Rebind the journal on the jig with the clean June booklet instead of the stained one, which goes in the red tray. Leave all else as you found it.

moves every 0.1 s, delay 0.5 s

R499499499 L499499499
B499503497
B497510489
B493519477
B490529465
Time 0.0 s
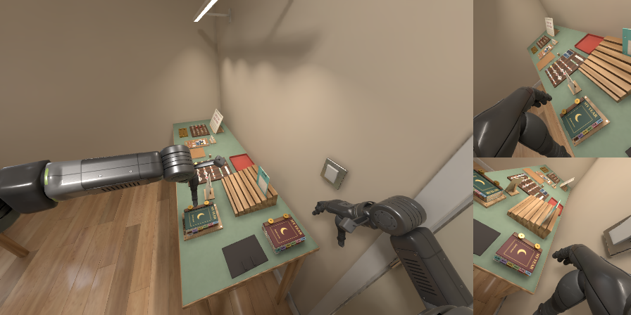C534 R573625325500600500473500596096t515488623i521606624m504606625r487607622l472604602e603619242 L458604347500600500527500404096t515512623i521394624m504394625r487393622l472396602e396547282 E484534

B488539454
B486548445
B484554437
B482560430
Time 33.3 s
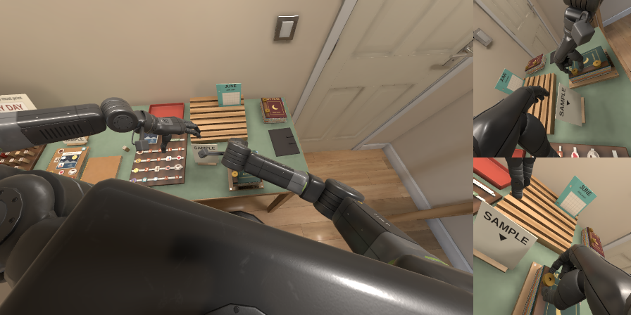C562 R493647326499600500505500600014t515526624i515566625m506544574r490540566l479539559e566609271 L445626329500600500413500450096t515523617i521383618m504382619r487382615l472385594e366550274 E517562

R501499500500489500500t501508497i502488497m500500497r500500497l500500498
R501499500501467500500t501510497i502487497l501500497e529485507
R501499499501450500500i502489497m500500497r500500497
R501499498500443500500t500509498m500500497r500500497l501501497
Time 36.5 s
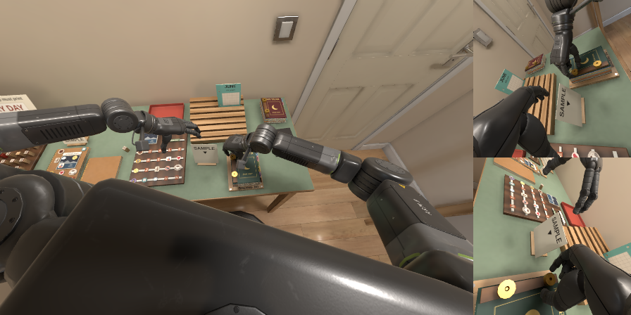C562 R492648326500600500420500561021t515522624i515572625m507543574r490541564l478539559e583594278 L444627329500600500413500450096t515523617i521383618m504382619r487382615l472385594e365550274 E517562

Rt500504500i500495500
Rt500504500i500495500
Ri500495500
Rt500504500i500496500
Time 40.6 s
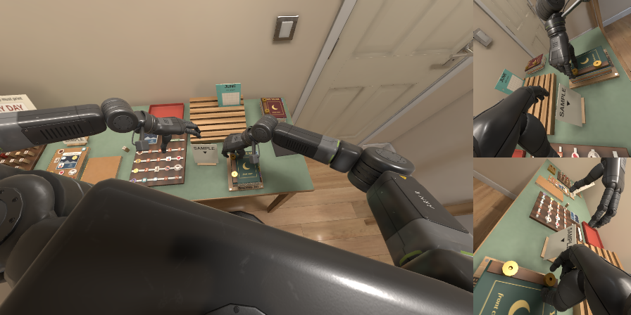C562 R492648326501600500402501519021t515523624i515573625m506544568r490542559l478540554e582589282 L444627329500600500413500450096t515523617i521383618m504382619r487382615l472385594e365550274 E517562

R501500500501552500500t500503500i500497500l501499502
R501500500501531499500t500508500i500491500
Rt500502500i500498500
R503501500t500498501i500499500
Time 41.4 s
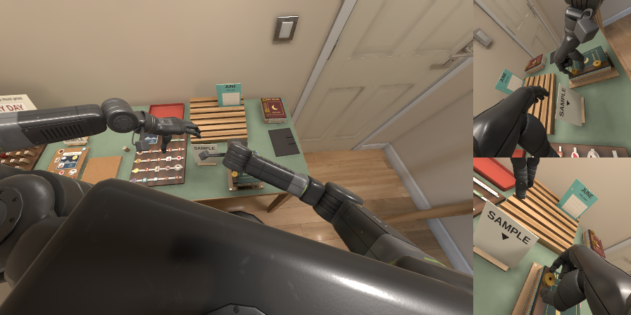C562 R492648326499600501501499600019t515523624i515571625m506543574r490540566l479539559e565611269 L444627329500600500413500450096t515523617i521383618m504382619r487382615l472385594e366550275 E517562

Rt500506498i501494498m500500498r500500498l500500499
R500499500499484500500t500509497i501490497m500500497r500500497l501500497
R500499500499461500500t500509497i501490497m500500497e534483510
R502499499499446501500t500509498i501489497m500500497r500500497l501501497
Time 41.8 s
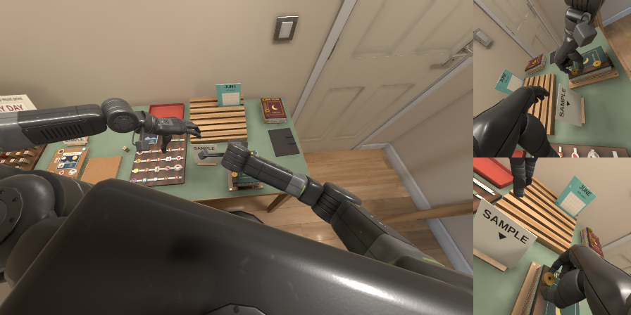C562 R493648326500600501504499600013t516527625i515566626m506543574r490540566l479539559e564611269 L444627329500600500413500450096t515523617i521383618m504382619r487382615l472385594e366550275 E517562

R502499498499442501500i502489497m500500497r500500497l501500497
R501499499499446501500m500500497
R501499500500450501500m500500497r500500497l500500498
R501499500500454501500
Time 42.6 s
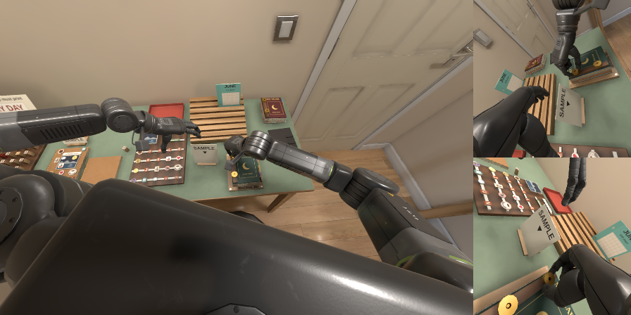C562 R492648326501600499428501569008t516530624i515564625m506544569r490540561l480539555e581598276 L444626329500600500413500450096t515523617i521383618m504382619r487382615l472385594e365550274 E517562

R501499499500448501500
R501499499500445500500
R500499499500449500500t500506498i501493498l500501500
R501498499500468500500t500501500i500498500l500501500
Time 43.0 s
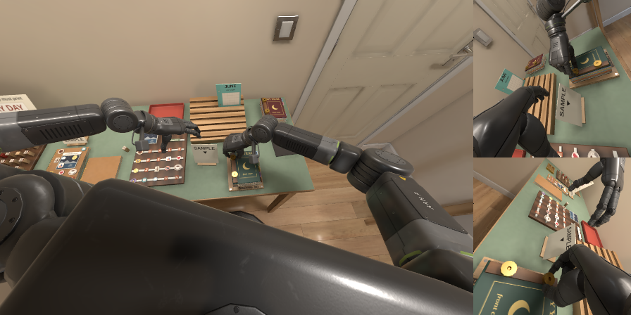C562 R493648326501600500401501512008t516530624i515564625m506544565r491541558l479540552e580588283 L444627329500600500413500450096t515523617i521383618m504382619r487382615l472385594e366550274 E517562

R502498498500495500500t500499500i500501500l500499500
R502498499501526500500t500499500i500502500l500499500e530504495
R502499499501547500500t500499500i500502500
R503498499500554500500t500498500i500503500
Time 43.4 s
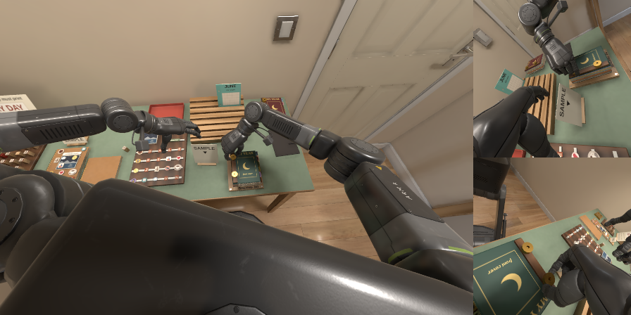C562 R492648326500600499418500443009t516530624i515564625m507544563r490542557l479541551e564585290 L444627329500600500413500450096t515523617i521383618m504382619r487382615l472385594e366550274 E517562

R501499499500553501500t500494500i500506500m500499503r500500502l501500502
R499499499500548500500t500494500i500506500m500500506r500499504
R499499498500544500500i500504500m500500506l501499505
R500498499500542501500i500501500m500500506r501497504l500499503e517508487
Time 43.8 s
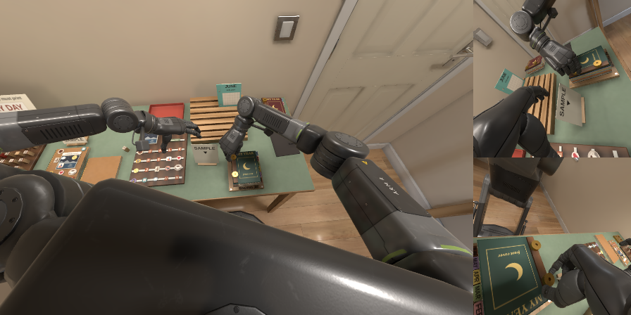C562 R493648326500600499431500427011t515529624i515565625m507544563r490542557l478541551e561584291 L445627329500600500413500450096t515523617i521383618m504382619r487382615l472385594e366550274 E517562

R500499498500542501500i500499500m500499505r500498503
R500499499500542500500r500499503l500500502
R501499499501544500500m500500502
R500499500501550500500
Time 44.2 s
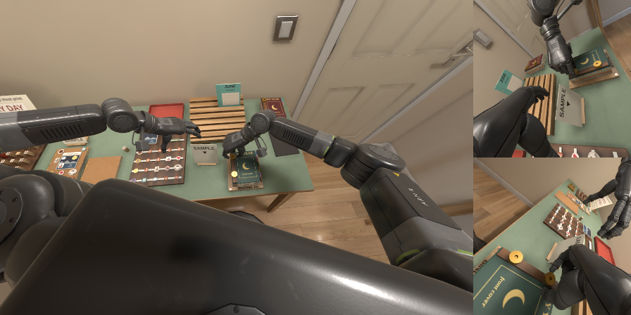C562 R493648326501600500400501493017t515525624i515570625m507544565r490542558l478540552e578587285 L444626329500600500413500450096t515523617i521383618m504382619r487382615l472385594e365550274 E517562

R500499500500556500500r500501501l500500502
R500500501500559499500r500501501
R501500500501551499500t500504500i500496500r500501502l501500502e456523492
R501500500501530499500t500505500i500495500
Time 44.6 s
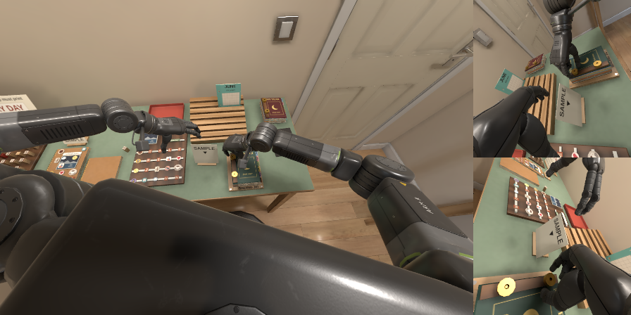C562 R492648326501600499418501557021t515522624i515572625m507543573r490539563l478539556e583593279 L444627329500600500413500450096t515523617i521383618m504382619r487382615l472385594e366550274 E517562

R502501500i500495500
Rt500504500i500495500
Rt500504500i500495500
Rt500504500
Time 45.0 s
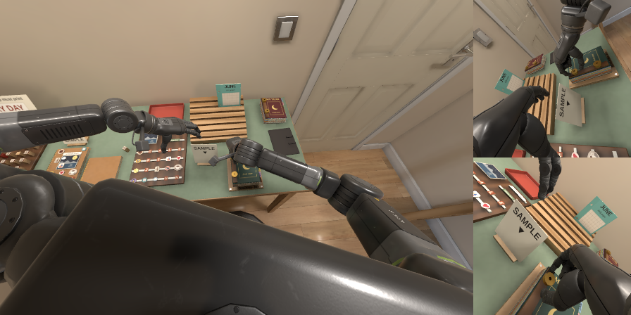C562 R492648326499600499479501598021t515522624i515572625m507543574r490540565l478539559e571606272 L444627329500600500413500450096t515523617i521383618m504382619r487382615l472385594e365550275 E517562

R500499499500491500500t500502499i500496499r500500499l500500499
R500499499499470500500t500506498i501492497m500500498r500500497l500500498
R501500499499451500500t501509497i502489496m500500497l500500497e540477510
R502499499500443501500m500500497r500500497
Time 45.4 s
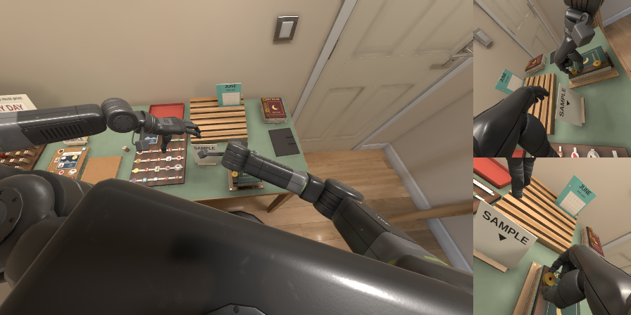C562 R493648326500600500506500600013t515527624i515567626m507543574r490540566l479539560e565609271 L445627329500600500413500450096t515523617i521383618m504382619r487382615l472385594e366550274 E517562

R502499499500443501500t500510498m500500497r500500497l501500498
R501499500500450501500m500500497r500500497l501501498
R501499500500454501500m500500497r500500497l501501498
R501499500499457501500m500500497r500500497l500500498
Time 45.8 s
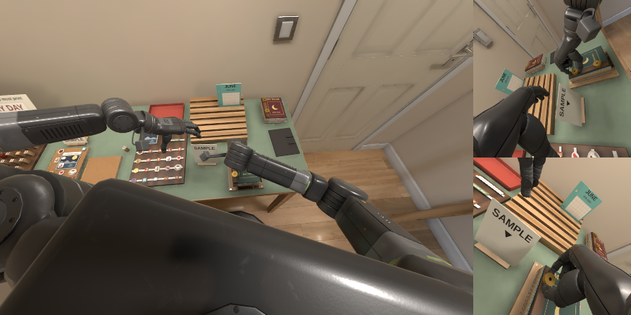C562 R493648326500600499487501599009t516529624i515564625m507543573r490540565l479539559e570607272 L445627329500600500413500450096t515523617i521383618m504382619r487382615l472385594e366550274 E517562

R501499500499458501500i501489497m500500497l500500498
R501499500500458501500m500500497r500501497l500500498
R501499499500456501500
R501498499500452501500m500501498l500501498
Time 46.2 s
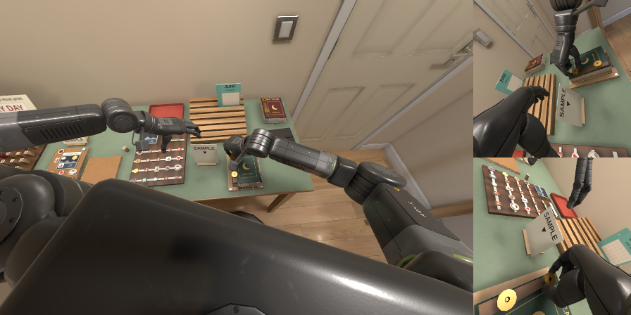C562 R492648326501600500421501562008t516530624i516564625m507544569r490540561l479540556e582594278 L444627329500600500413500450096t515523617i521383618m504382619r487382615l472385594e365550274 E517562

R500499499500447501500
R500499499500444500500m500501498r499501499
R500498499500454500500t500504499i501494499m500500499r500501500
R501498499500475500500t500501500i500501500m500499501r500500501l500499501
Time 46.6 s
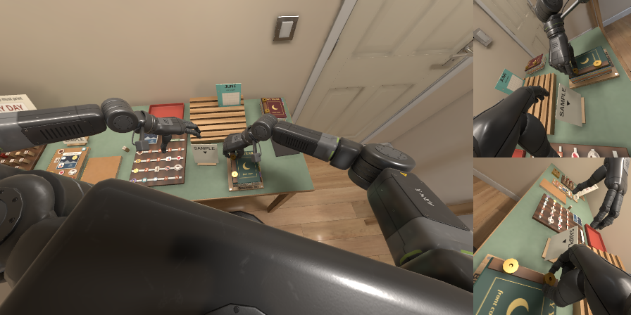C562 R493648326501600499400501506008t516531624i515564625m507544566r490540558l479540553e580586285 L444627329500600500413500450096t515523617i521383618m504382619r487382615l472385594e366550274 E517562

R502498499501505500500t500499500r500499501
R502498499501534500500t500499500i500502500e539506493
R503498499500550500500t500498500i500502500
R502498498500552500500t500498500i500503500
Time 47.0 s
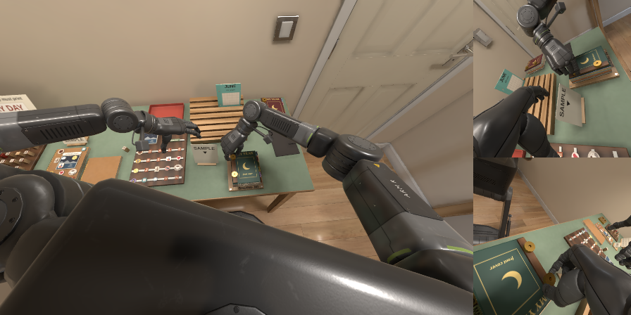C562 R492648326500600499421500438009t516531624i515564625m507545563r490541557l478541551e562584291 L444627329500600500413500450096t515523617i521383618m504382619r487382615l472385594e366550274 E517562

R500499499500549500500t500494500i500506500m500500504r500500502l501500502
R499500499500546500500i500506500m500500506r500500504l501499504
R499500498500544501500t500495500i500503500m499500506l500499503e522512484
R500499498500542501500m499500506e514520481
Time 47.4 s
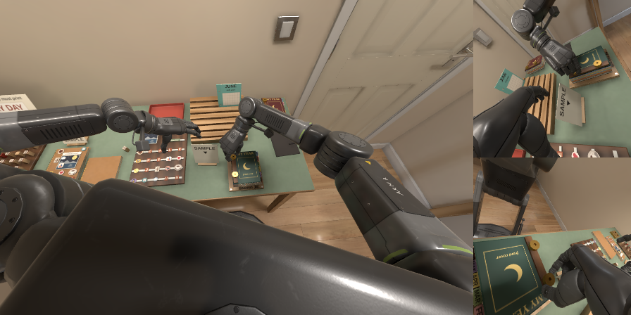C562 R493648326500600500422500438011t516529624i515566625m507544564r490541558l478540552e563584291 L445627329500600500413500450096t515523617i521383618m504382619r487382615l472385594e366550274 E517562

R501499499500543501500i500499500r500500502l500500502
R501498500501543500500r500500502
R501499500500547500500r500500502
R500499500500553499500m500500501r500500502l501500502
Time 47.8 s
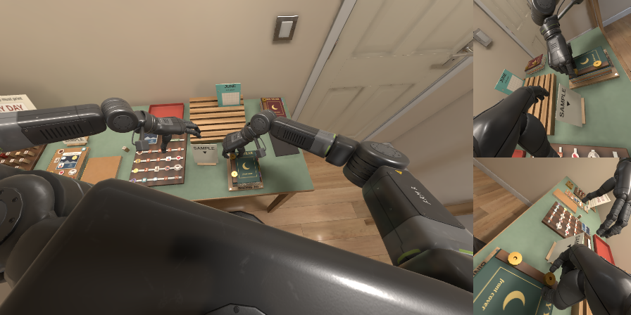C562 R492648326501600499400501496017t516525624i515571625m507544566r490540559l478540553e579586285 L444626329500600500413500450096t515523617i521383618m504382619r487382615l472385594e365550274 E517562

R500500500500558499500r500500502
R500500500501559499500r500500502l500500502
R501500500501545499500t500505500i500494500l500500501
R501500499500522499500i500490500
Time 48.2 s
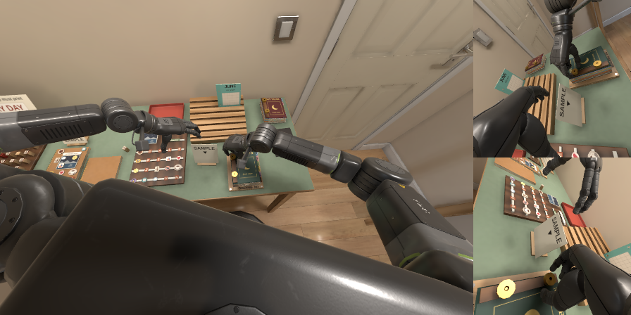C562 R492648326500600499420500560022t515522624i515573625m506543573r490540563l478539557e583594278 L444627329500600500413500450096t515523617i521383618m504382619r487382615l472385594e365550274 E517562

R502501500i500495500
Rt499504500i500495500
Rt500504500i500499500
Rt500504500
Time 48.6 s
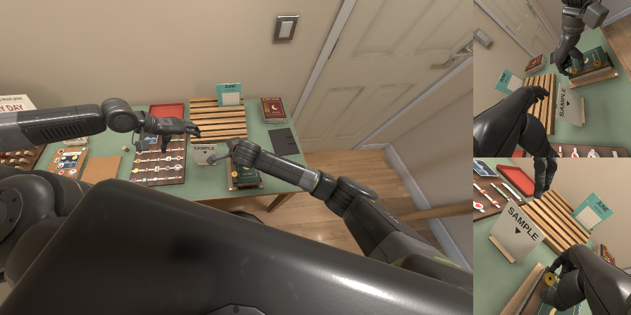C562 R492648326499600499476501597021t515522624i515573625m506543574r490540565l479539559e569608271 L444627329500600500413500450096t515523617i521383618m504382619r487382615l472385594e366550274 E517562

Rt500503499i500495499
R500499499500485500500t500506498i501491497m500500497r500500498l500500498e514493504
R501499499501463500500t501509497i502487496r500500497l501500497
R502499499501448500500m500500497
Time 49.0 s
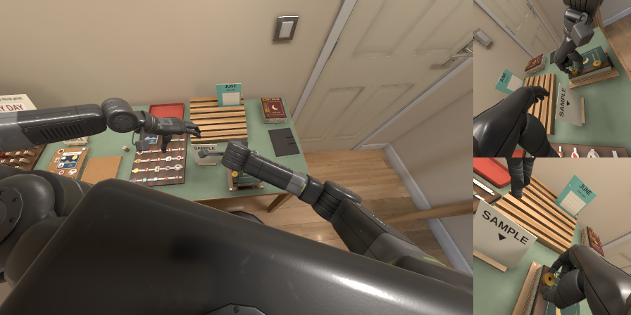C562 R493648326500600500505500600013t515527624i515566626m506543574r490540566l479539560e564610270 L445627329500600500413500450096t515523617i521383618m504382619r487382615l472385594e366550274 E517562

R502499499500442500500t501510497m500500497r500500497l501501497e539466517
R501499499499445500500m500500497r500500497
R501499500499451501500t500509498m500500497l500500498
R500499499499455501500m500500497r500500497l500500498
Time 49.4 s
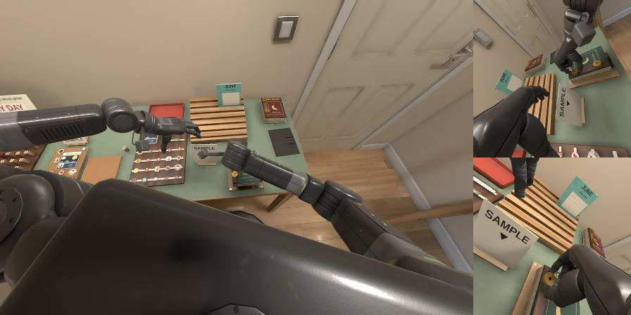C562 R492648326500600499498501600009t515530624i515564625m506543573r490540565l479539559e566609270 L445627329500600500413500450096t515523617i521383618m504382619r487382615l472385594e366550274 E517562

R501499499500457501500
R501499500500458501500m500500497r500501497l500501498
R502499500500458500500
R501499499500455500500
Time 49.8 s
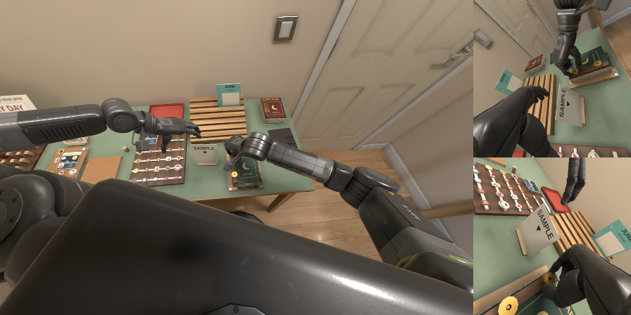C562 R492648326502600500429501571008t516530624i516563625m506543569r490540561l479540555e581597276 L444627329500600500413500450096t515523617i521383618m504382619r487382615l472385594e365550274 E517562

R501499499500450500500m500501498r499501499l500501499
R500499499499446500500
R500499499500445500500t500508498i501491498
R501498498500461501500t500503499i501496499m500500501
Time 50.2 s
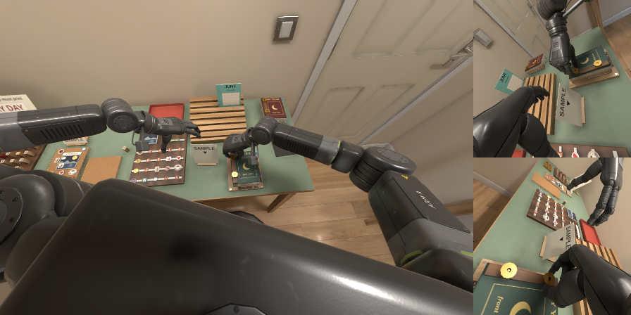C562 R492648326501600500401501516009t516530624i516563625m506543566r490541558l479540553e581587284 L444627329500600500413500450096t515523617i521383618m504382619r487382615l472385594e366550274 E517562

R501498498t500499500i500501500m500499501r501499500l500499501
R502498499500514499500i500501500
R502498499500540499500t500499500i500502500e542507491
R503499499500552500500t500498500i500502500
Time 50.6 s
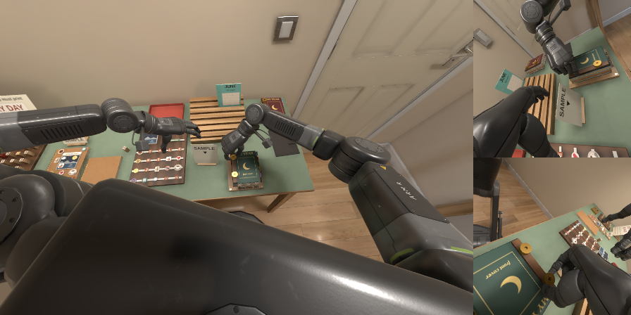C562 R492648326501600500414501449009t516530624i516563625m506544563r490542557l478541552e566585290 L444627329500600500413500450096t515523617i521383618m504382619r487382615l472385594e366550274 E517562

R502499499501553501500t500495500i500505500m500500501r500500501
R500499499501550501500t500494500i500506500m500500505r500500504l501499503
R499499499500545501500i500506500m500500506r500499504l501499504
R499499498500542501500i500503500m500500506r499499506l500499503
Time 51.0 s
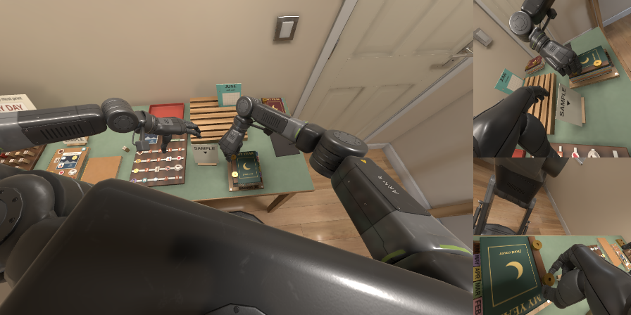C562 R493648326500600500430500429011t515528624i515565625m506544564r490541557l478541552e559583292 L445627329500600500413500450096t515523617i521383618m504382619r487382615l472385594e366550274 E517562

R500498498500540501500m500500505l500500502e512510488
R501499499500541501500i500499500m500500504r499501503l500500502
R501499500500542500500r500500502
R500499500500547500500r500500502l500500502
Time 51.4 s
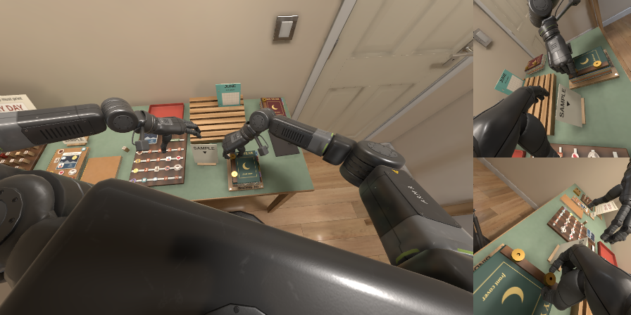C562 R493648326501600501401501485016t515525624i515569625m506543565r491541558l478540553e577586286 L444626329500600500413500450096t515523617i521383618m504382619r487382615l472385594e365550274 E517562

R500499500501554500500
R501500500501558500500l501500501
R501500500501558500500t500501500i500499500l501500501
R501500500500541499500t500506500i500493500e462517495
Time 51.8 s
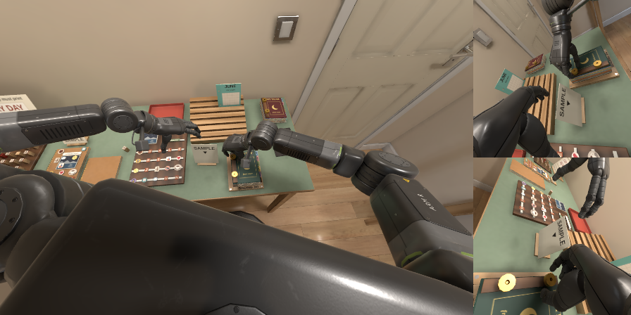C562 R492648326500600500413500550021t515522624i515573625m506543573r490540564l478539557e584590280 L444627329500600500413500450096t515523617i521383618m504382619r487382615l472385594e366550274 E517562

R501500500500518499500t500501500i500499500
Rt500505499i500495499m500500499r500500499l500500499
R502501499t500502500i500497500m500500501r500501500l500499500
Rt500503500
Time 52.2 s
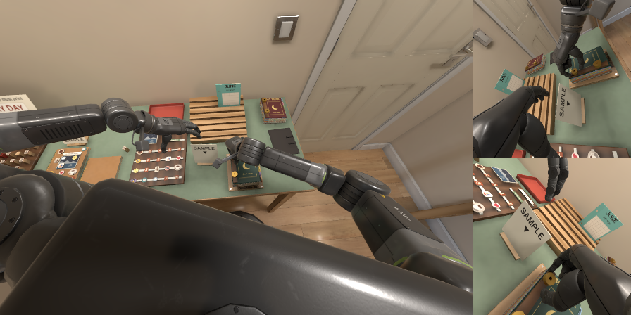C562 R492648326500600500469500595021t515522624i515572625m506543574r490540566l478539559e575604273 L444627329500600500413500450096t515523617i521383618m504382619r487382615l472385594e365550274 E517562

Ri499497501m500500501l500500501
Rt500503501i500496500
Ri500499500
Rt499500500i500496499r500499500
